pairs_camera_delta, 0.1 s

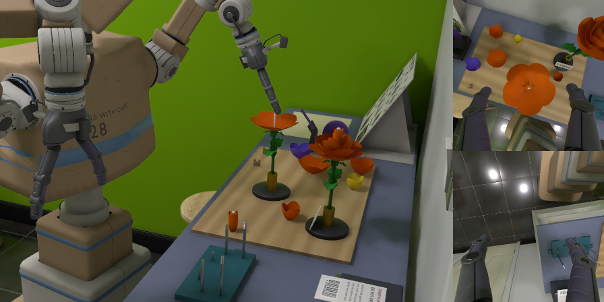R -255 69 939, -4 93 36, 50 -30 81, 126, tips 0 -74 146, 0 74 147. L 117 -124 1405, 40 86 31, 1 33 -94, 126, tips 0 74 147, 0 -74 147. Base. Camera 651, 4 -93 -36

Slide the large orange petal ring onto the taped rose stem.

R: position x=+0 y=+0 z=+0 rotation rx=-0.1 ry=+0.0 rz=+0.0 thumb thumb_x=+0 thumb_y=+0 thumb_z=+0 index index_x=+0 index_y=+0 index_z=+0 | L: position x=+10 y=-6 z=+5 rotation rx=-0.7 ry=-1.7 rz=-0.4 grip=-7 thumb thumb_x=+0 thumb_y=-9 thumb_z=+0 index index_x=+0 index_y=+9 index_z=+0 | base forward=+0 left=+0 turn_left=+0.0
